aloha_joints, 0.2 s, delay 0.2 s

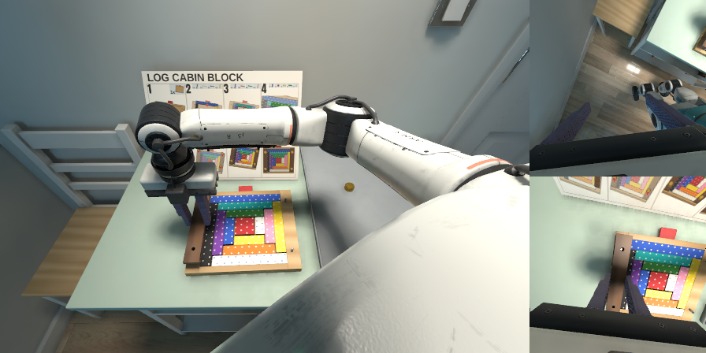R joints 70 23 -76 94 -108 97 100, 460 -76 58, 0 0 -100, -54 -84 0, 33. L joints 33 120 -10 124 126 -96 25, 259 402 307, 0 0 -100, 0 -100 0, 128. Torso joints 357. Base. Head -34 48. Camera 135 -44 524, 55 -38 -74, -56 -83 0
[0.581, 2.099, -0.169, 2.164, 2.198, -1.682, 0.430, 1.00, 1.220, 0.400, -1.319, 1.638, -1.892, 1.697, 1.741, 0.26, 0.357, 0.000, 0.000, 0.000, -0.599, 0.837]

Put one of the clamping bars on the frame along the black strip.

[0.581, 2.099, -0.168, 2.164, 2.199, -1.682, 0.431, 1.00, 1.213, 0.399, -1.323, 1.634, -1.899, 1.686, 1.735, 0.00, 0.357, 0.000, 0.000, 0.000, -0.598, 0.837]
